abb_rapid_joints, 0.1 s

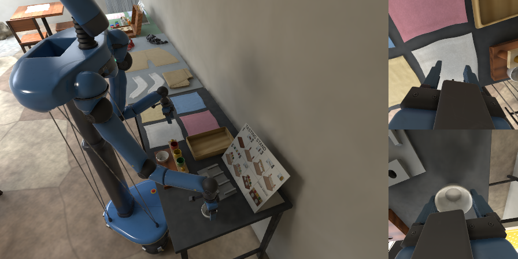R joints 18 19 76 0 -95 -35, 530 -366 882, 1 -1 -100, 29 -96 1, 81. L joints 22 -23 136 5 -106 -29, 294 282 962, 14 -4 -99, -14 -99 2, 55. Torso joints 781. Base. Camera 481 -965 2015, -1 73 -68, 100 -1 -3
T_ROB_R: MoveAbsJ [18.4,19.1,76.0,-0.2,-94.7,-35.5], vmax, fine, tool0;
T_ROB_R: g_MoveTo 81.1;
T_ROB_L: MoveAbsJ [22.3,-23.4,135.7,5.3,-105.7,-28.5], vmax, fine, tool0;
T_ROB_L: g_MoveTo 55.1;
Set_torso [780.7];
Set_base [0.0,0.0,0.0];

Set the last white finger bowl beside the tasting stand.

T_ROB_R: MoveAbsJ [17.0,12.0,86.4,-0.1,-98.4,-34.2], vmax, fine, tool0;
T_ROB_R: g_MoveTo 76.3;
Set_base [0.0,-0.1,0.0];
